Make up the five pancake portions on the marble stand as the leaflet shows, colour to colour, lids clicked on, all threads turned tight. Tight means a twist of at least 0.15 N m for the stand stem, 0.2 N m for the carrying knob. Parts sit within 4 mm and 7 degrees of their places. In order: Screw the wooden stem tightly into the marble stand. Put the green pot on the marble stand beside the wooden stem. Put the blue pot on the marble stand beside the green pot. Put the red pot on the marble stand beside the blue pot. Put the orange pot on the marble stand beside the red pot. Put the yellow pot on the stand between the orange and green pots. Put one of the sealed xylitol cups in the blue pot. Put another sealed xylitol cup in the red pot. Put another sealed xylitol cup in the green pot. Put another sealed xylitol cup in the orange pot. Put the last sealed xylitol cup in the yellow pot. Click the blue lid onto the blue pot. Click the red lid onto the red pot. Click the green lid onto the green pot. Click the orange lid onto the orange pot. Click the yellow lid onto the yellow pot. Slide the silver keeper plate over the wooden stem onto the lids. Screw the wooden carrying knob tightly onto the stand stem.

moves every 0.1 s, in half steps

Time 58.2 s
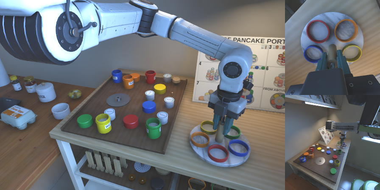C533 R561619375500600500440500580025e499535423

R500500500500610500500
R500500500500608500500
R500500500500608500500e505486499
R500500500500586500500
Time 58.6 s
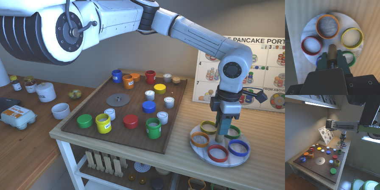C533 R561619375500600500515500599025e500532423

R500500500500544500500
hold
hold
R500500500500500500510
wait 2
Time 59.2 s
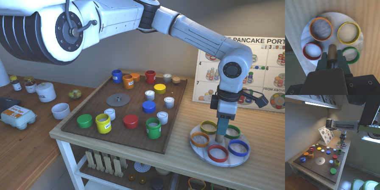C533 R561619375500600500534500594025e500532423

hold
hold
hold
R499500497500492500500
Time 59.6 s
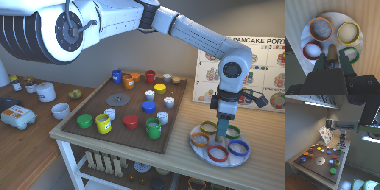C533 R561619375500600500534500594035e500532423

R499500497500456500500
R500498500500416500500e497506501
R499498502500394500500
R500498500500390500500e498512499
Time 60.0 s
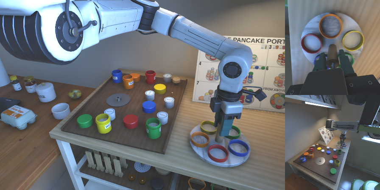C533 R561619375500600500484500599035e499533423

R500500500500392500500
R500500500500392500500e495512501
R500500500500390500500
R500498500500390500500e496514500
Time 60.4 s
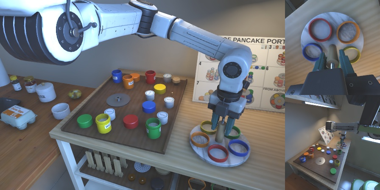C533 R561619375500600500424500565035e498536423

R500500500500392500500
R498500499500392500500e497516498
R501500498500390500500
R500498500502390501500e496514500
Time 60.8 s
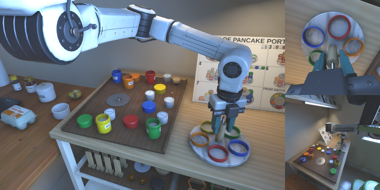C533 R561619375500600500402500481035e497540423

R498500499500392500500
R500498500500392500500e494518499
R500500500500390500500
R500500500500390500500e495520497
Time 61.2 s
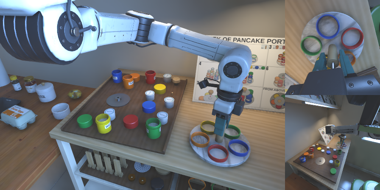C533 R561619375500600500446500416035e495544422

R498500499500392500500
R500500500500392500500e496522495
R501500498500390500500
R500500500500390500500
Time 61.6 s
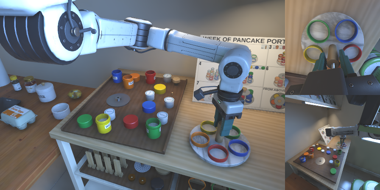C533 R561619375500600500522500403035e494549422

R498498499500392500500e494526494
R500500500500392500500
R501500498500390500500e492526493
R500500500500390500500
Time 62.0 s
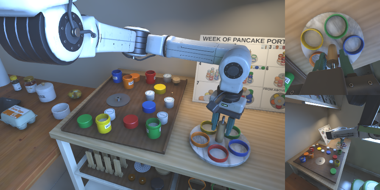C533 R561619375500600500586500448035e492555420

R500498500500392500500
R500500500500392500500e493532489
R500500500500392500500
R500500500500390500500e494532487
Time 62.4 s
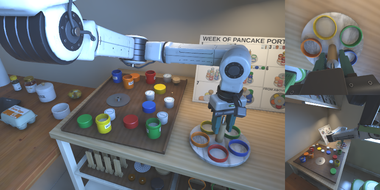C533 R561619375500600500597500525035e490563418

R498500499500390500500
R500498500500398500500
R500500500500436500500e497520489
R500500500502476501500
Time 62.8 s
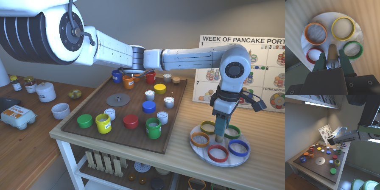C533 R561619375500600499560501580035e489569415

hold
hold
R500500500500502500465
hold
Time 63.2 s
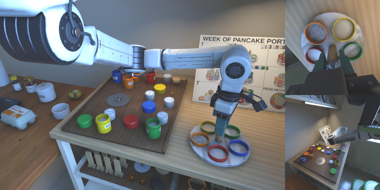C533 R561619375500600500559500581035e489569415

hold
hold
hold
hold
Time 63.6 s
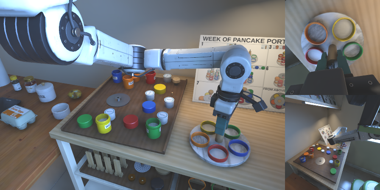C533 R561619375499600500559500581025e489569415

R500498500500506500500
R500498500500544500500
R500498500500584500500e503472514
R500498500500604500500
